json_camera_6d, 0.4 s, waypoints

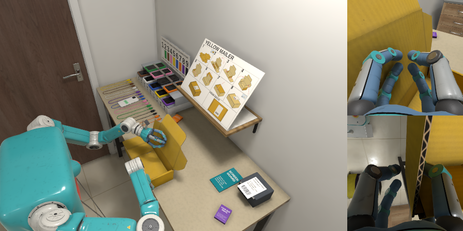R -137 370 1150, 15 69 71, 96 7 -26, 18, tips 0 -18 123, 20 0 123, 0 14 122, -18 0 123. L -53 138 1196, 89 40 -21, -19 -8 -98, 15, tips 0 15 123, 15 0 123, 0 -14 122, -15 0 123. Base. Camera 1900, 0 -76 -65
{"right": {"position": [-0.137, 0.370, 1.150], "rotation": [0.228, -0.725, 0.650, 0.963, 0.068, -0.262], "gripper": 0.018, "thumb": [0.000, -0.018, 0.123], "index": [0.020, 0.000, 0.123], "middle": [0.000, 0.014, 0.122], "ring": [-0.018, 0.000, 0.123]}, "left": {"position": [-0.053, 0.138, 1.196], "rotation": [0.408, -0.913, -0.003, -0.190, -0.082, -0.978], "gripper": 0.015, "thumb": [0.000, 0.015, 0.123], "index": [0.015, 0.000, 0.123], "middle": [0.000, -0.014, 0.122], "ring": [-0.015, 0.000, 0.123]}, "base": [0.000, 0.000, 0.000]}

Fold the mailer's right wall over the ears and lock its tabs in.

{"right": {"position": [-0.138, 0.371, 1.150], "rotation": [0.229, -0.724, 0.651, 0.962, 0.068, -0.263], "gripper": 0.020, "thumb": [0.000, -0.018, 0.124], "index": [0.016, 0.000, 0.123], "middle": [0.000, 0.016, 0.122], "ring": [-0.017, 0.000, 0.123]}, "left": {"position": [-0.054, 0.139, 1.197], "rotation": [0.406, -0.914, -0.003, -0.190, -0.081, -0.979], "gripper": 0.016, "thumb": [0.000, 0.015, 0.123], "index": [0.015, 0.000, 0.123], "middle": [0.000, -0.016, 0.123], "ring": [-0.015, 0.000, 0.123]}, "base": [0.000, 0.000, 0.000]}
